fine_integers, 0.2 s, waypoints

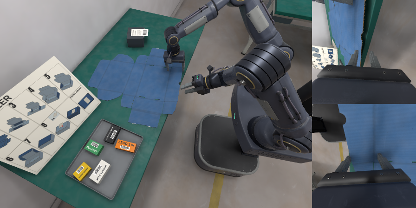R 525 -179 23, -18 0 -98, 98 -1 -18, 83. L 454 -30 32, 77 -1 -64, -64 0 -77, 34. Base. Camera 504 473 711, 11 -49 -87, -98 -20 -1
52537,-17912,2281,-21346,-21212,2000,8262,45425,-3028,3210,-16970,17089,-7970,3372,0,0,0

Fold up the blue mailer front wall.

52705,-17932,1525,-21248,-21101,2190,7640,45591,-3034,3160,-16975,17100,-7954,3372,-3,6,1
